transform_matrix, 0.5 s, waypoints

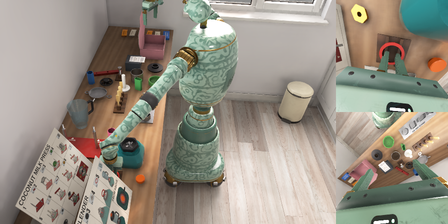R 411 1 491, 0 0 -100, 0 100 0, 110. L 151 806 34, 0 1 -100, -91 -42 0, 18. Base. Camera -495 1497 1285, 34 -67 -66, -88 -48 4
right matrix: -1.000 -0.001 0.003 0.411 -0.001 1.000 0.001 0.001 -0.003 0.001 -1.000 0.491; gripper: 0.110
left matrix: 0.422 -0.907 0.000 0.151 -0.907 -0.422 0.010 0.806 -0.009 -0.004 -1.000 0.034; gripper: 0.018
base: 0.000 0.000 0.000

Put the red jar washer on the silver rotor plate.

left matrix: 0.420 -0.908 0.000 0.150 -0.908 -0.420 0.012 0.806 -0.011 -0.005 -1.000 0.028
